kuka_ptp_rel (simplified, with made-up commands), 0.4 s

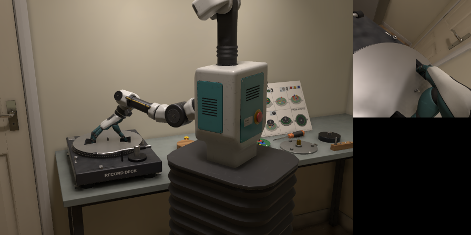R joints 56 -8 47 21 -74 -48, 676 -75 92, 4 -2 -100, 62 78 1, 96, tips 15 -28 114, 21 123 114, 4 122 116, -13 122 112, -28 117 92. Torso joints 359. Base. Camera -631 1002 716, 61 -73 -29, -77 -64 -1

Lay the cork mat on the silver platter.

PTP_REL {A1 -0.20, A2 -0.06, A3 1.10, A4 -0.16, A5 -0.84, A6 0.36}
